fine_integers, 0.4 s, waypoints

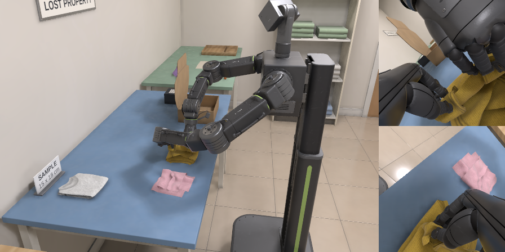R 429 76 61, 0 -36 -93, 0 93 -36, 0, tips 12 30 104, 18 42 106, 4 43 106, -11 39 103, -23 40 92. L 529 76 60, 0 -36 -93, 0 93 -36, 1, tips 12 -30 105, 19 -44 106, 1 -44 106, -11 -39 103, -23 -40 92. Base. Camera 183 1440 821, 17 -89 -42, -98 -19 -1
42862,7562,6112,-64,30856,-5753,0,1223,3011,10392,1812,4221,10555,415,4294,10591,-1072,3867,10292,-2270,3974,9210,52897,7625,6019,-65,30844,-5816,141,1221,-3006,10528,1880,-4449,10624,90,-4366,10632,-1101,-3854,10280,-2267,-4009,9157,0,0,0

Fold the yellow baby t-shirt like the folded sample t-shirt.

42838,8327,4809,-61,30838,-5975,0,1718,6515,8412,1521,2088,9434,387,3157,9958,-1046,3764,10245,-2262,3970,9210,52908,8461,4781,-54,30758,-6061,0,1767,-6927,8261,1458,-2027,9375,436,-3202,9985,-1079,-3778,10245,-2272,-4003,9157,4,-14,0
